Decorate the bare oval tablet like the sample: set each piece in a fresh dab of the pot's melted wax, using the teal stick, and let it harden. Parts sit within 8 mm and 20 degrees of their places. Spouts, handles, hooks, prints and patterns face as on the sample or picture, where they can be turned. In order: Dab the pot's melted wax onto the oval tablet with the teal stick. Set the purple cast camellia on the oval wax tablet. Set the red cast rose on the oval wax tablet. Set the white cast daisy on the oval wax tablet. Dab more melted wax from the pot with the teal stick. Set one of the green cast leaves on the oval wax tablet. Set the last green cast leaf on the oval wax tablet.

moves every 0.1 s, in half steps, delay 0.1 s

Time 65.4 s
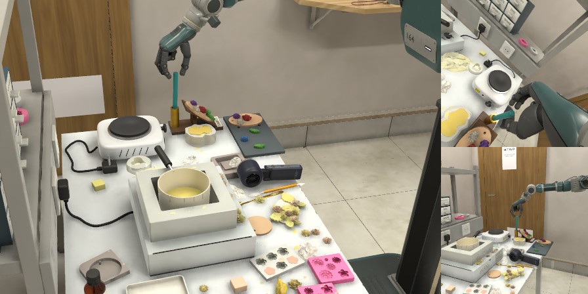C531 R471663618500600500407500463028t515525625i524568625m506568625r491540566l479539559e565605667

R503516498
R503504498
hold
hold
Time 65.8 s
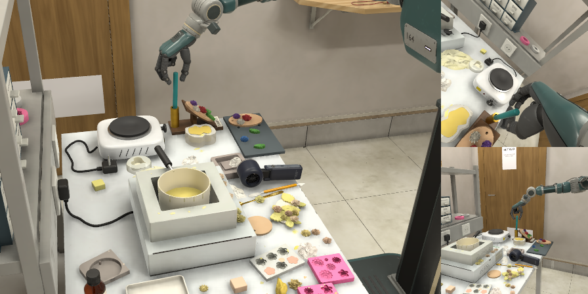C531 R471667618500600500407500463028t515525625i524568625m506568625r491540566l479539559e565607666

R502498499t500506500i500495500m500495500
R501498502
Ri500495500
Rt500505500i500495500m500495500
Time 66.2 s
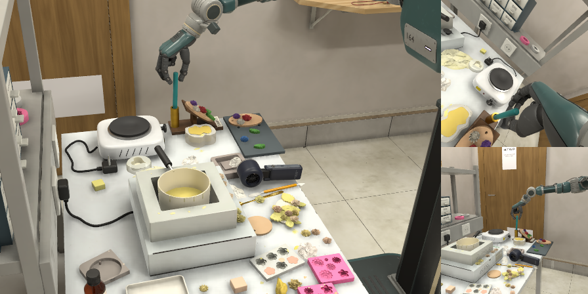C531 R471667619500600500407500463019t515530625i524564625m506564625r491540566l479539559e565607666

Rt500505500i500495500m500495500
Ri500495500
Rt500505500i500494500m500495500
Rt500501500i500499500m500495500
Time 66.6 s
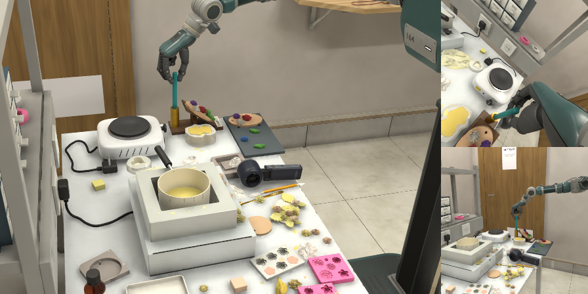C531 R471667619500600500407500463010t515534625i524559626m506559625r491540566l479539559e565607667

Rm500495500
Rt500500499m500495500
Rt501507498i499495499m500499499
Rt501513496i499492498m500498498r500500498l500500498
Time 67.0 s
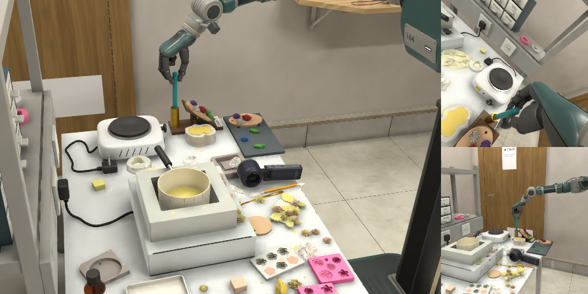C531 R471667619500600500407500463008t515533625i524559626m506555626r491540566l479539559e565607667

Rt501514496m500498498r500500497
Rm500496498l501500497
Rt501511497r500500497
R503496498t502510497r500500497l501501498
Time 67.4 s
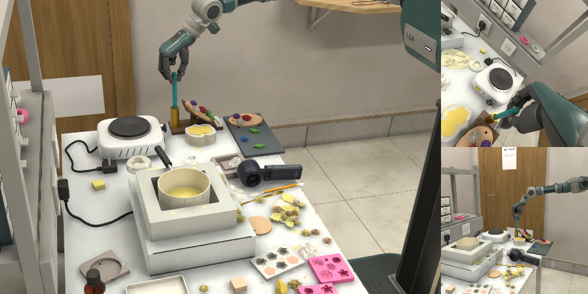C531 R471667619500600500407500463005t514536624i525558626m506555625r491540563l479539557e565607667

R503482498i498492497l500500498
R502464499r499500497l500500498
R502440499
R503424498r500500497l500501498
